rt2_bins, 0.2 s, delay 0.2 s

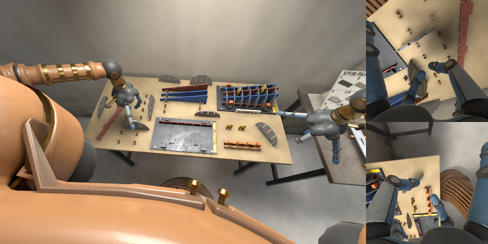R 521 -443 218, 0 0 -100, -78 63 0, 47, tips 0 -39 179, 146 0 157, 0 27 180, -145 0 159. L 479 450 138, 0 -1 -100, -49 87 -1, 17, tips 0 18 178, 145 0 158, 0 -18 179, -146 0 157. Base. Head 17 62. Camera 97 19 867, 45 14 -88, 29 -96 0

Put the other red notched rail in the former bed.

0 128 128 128 128 128 128 234 128 135 127 128 128 128 128 126 128 128 128 128 123 172 127 127 128 85 233 128 128 128 128 128 128 128 128 128 128 128 128 128 128 128 128 128
